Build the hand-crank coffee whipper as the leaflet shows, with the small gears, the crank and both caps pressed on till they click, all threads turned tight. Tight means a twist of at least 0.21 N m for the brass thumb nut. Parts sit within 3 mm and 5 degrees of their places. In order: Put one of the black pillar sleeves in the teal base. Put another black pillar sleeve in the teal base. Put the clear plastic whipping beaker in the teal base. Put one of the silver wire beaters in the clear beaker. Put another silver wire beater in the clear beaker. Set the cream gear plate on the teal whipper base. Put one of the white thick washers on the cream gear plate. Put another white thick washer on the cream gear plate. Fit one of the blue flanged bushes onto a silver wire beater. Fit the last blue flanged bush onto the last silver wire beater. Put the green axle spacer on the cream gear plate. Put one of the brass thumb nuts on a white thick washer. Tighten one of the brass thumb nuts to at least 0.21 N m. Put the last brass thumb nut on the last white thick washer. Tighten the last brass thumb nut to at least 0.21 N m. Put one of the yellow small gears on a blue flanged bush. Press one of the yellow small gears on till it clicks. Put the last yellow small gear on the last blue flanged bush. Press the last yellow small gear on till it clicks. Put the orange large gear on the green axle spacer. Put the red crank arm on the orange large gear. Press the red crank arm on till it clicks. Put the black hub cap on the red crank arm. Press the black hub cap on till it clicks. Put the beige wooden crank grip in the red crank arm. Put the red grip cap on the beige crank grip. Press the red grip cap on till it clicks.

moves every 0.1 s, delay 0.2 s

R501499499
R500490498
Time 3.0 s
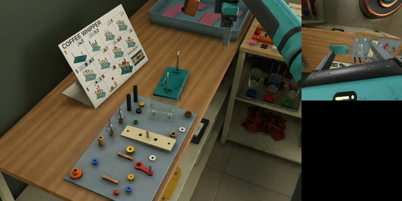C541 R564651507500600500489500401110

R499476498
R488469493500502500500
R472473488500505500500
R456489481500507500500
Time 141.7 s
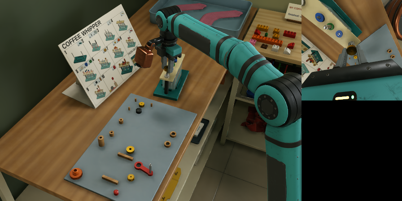C541 R518709536500600500560500420028

R501508499
R501505499
hold
hold
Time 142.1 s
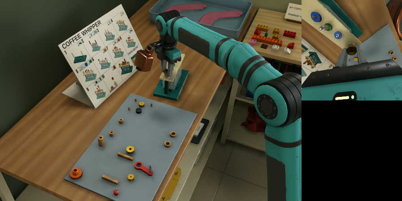C541 R518714536500600500560500420028

R501499499500508500500
R501499499500518500500
R501499499500535500500
R501499499500550500500
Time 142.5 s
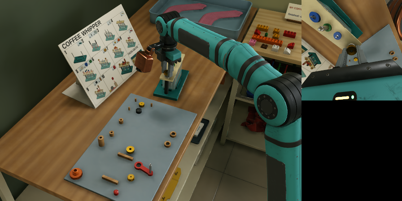C541 R518714536500600500559500419028

R501499499500560500500
R501499499500564500500
R502499499500565500500
R502499498500565500500
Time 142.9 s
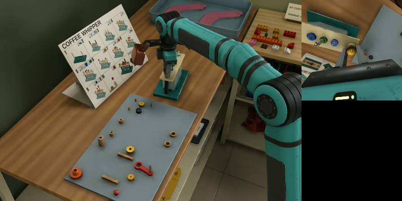C541 R518714536500600500510500400028

R501499498500565500500
R501499498500564500500
R501499498500564500500
R501499498500564500500
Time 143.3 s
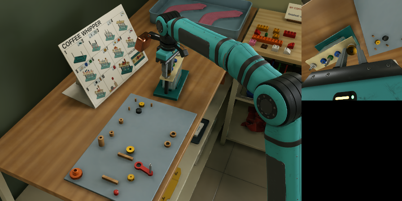C541 R518714536500600500436500423028

R501499498500565500500
R501499497500565500500
R500499497500565500500
R500499497500564500500
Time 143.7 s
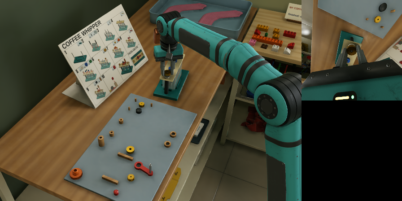C541 R519714536499600500400499491028

R500499497499564500500
R500499498499564500500
R500499498499565500500
R499499498499565500500
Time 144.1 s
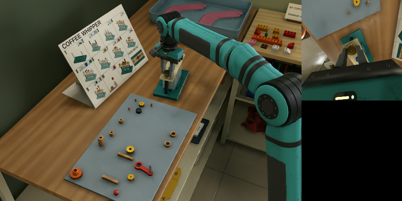C541 R519714536500600501423499564028

R499499498500565500500
R499498498500564500500
R499498498500564501500
R499498499500561501500
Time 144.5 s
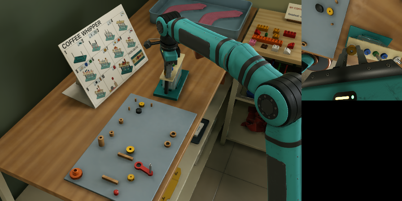C541 R519714536500600501492500600028

R499498499500543501500
hold
R499498499500506501500
hold
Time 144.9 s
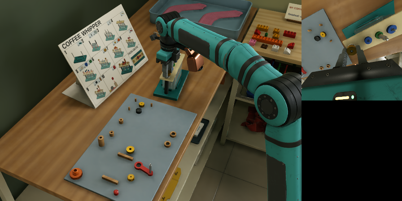C541 R519714536501600500560499580028

hold
R499499499500492501510
R500499499500481501509
R501499499500462501500
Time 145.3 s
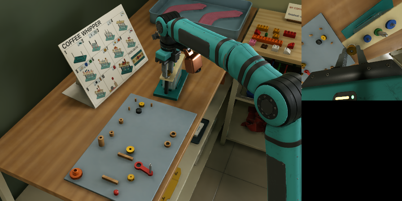C541 R519714536501600500564500577028

R502498499500447500500
R501498499500436500500
R500498499500433500500
R501499499500432500500
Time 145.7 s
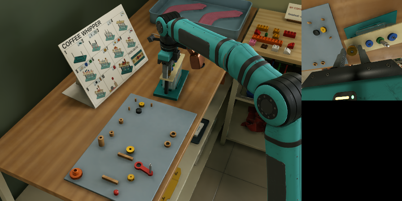C541 R519715536500600500531500595037

R501498499501432500500
R501498499501431501500
R501498499500431501500
R501499499500432500500
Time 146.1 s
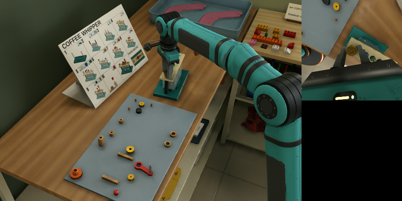C541 R519715536500600500452501588037

R501499499500432500500
R501498499501432500500
R501498499500432501500
R501498499500432501500
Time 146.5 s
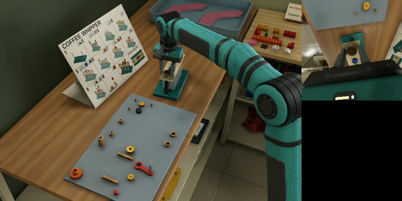C541 R519715536500600500403500523037

R501499499500432501500
R501499499500432500500
R501498499500432500500
R500498499500432500500
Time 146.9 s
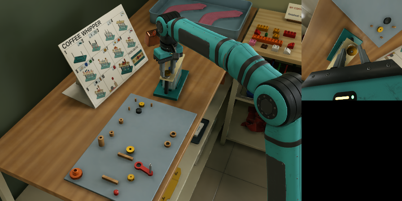C541 R519715536500600500418500443037

R501498499500432501500
R501498499500432501500
R501498499500432500500
R501499499500432500500
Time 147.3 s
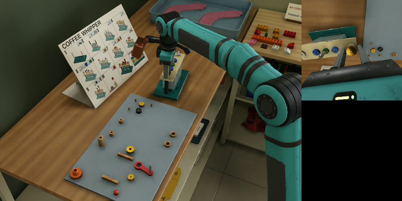C541 R519715536500600500487500401037

R501499499500432500500
R501499499500432500500
R501498499500432500500
R500498499500431499500
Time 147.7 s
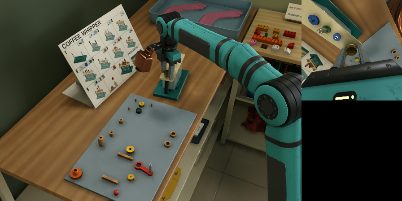C541 R519715536500600500564500423037

R500498499500435499500
R500498499500455499500
R501499499500478500500
R501499499500494500500
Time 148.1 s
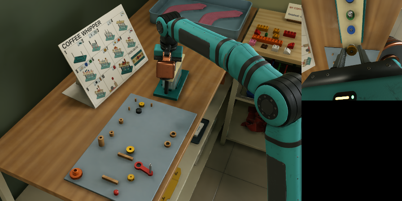C541 R519715536500600500600500496037

hold
R501498499
R501498499500500500485
hold
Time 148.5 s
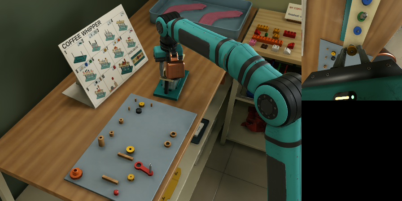C541 R519715536500600500599500516037

hold
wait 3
R501498499500502500500
R501499499500508500500
R500499499500518500490
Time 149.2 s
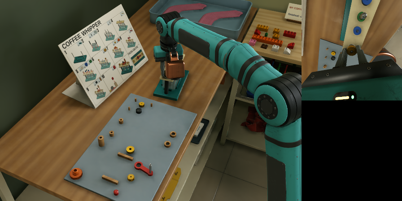C541 R519715536500600500599500516029

R500499499500536500500
R500499498500553500500
R500499499500564500500
R501499499500567500500
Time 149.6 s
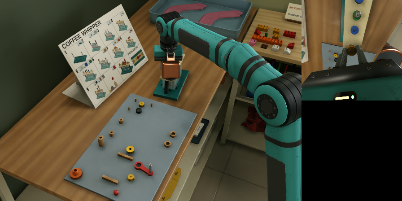C541 R519715536500600500600500496029

R501499499500568500500
R501499499500568500500
R501499498500568500500
R501499498500568500500
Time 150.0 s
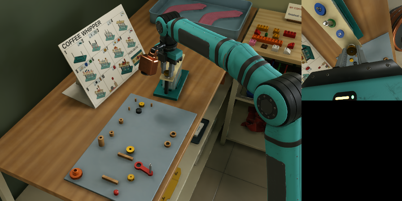C541 R519715536500600500567500426029

R501499498500568500500
R501499498500568500500
R501499498500568500500
R501499498500569500500
